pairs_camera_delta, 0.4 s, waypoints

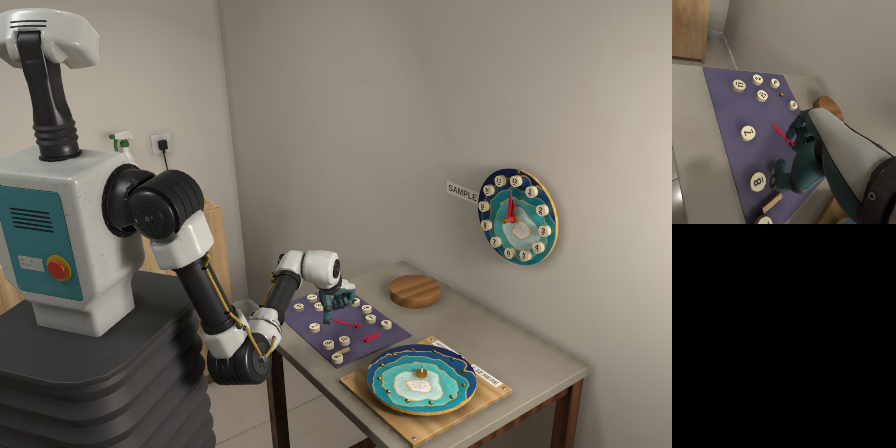R -9 232 1604, 4 91 40, 28 -40 87, 22, tips 16 21 106, 17 73 108, 6 43 74, -10 40 66, -21 39 60. Base. Camera 1729, -4 -91 -41

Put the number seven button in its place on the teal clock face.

position x=-20 y=+4 z=+18 rotation rx=-1.1 ry=-33.2 rz=-14.2 grip=+1 thumb thumb_x=+0 thumb_y=+0 thumb_z=+1 index index_x=+0 index_y=+0 index_z=+0 middle middle_x=+0 middle_y=+0 middle_z=-1 ring ring_x=+0 ring_y=+0 ring_z=-1 little little_x=-1 little_y=+0 little_z=-1 | base forward=+0 left=+0 turn_left=+0.0
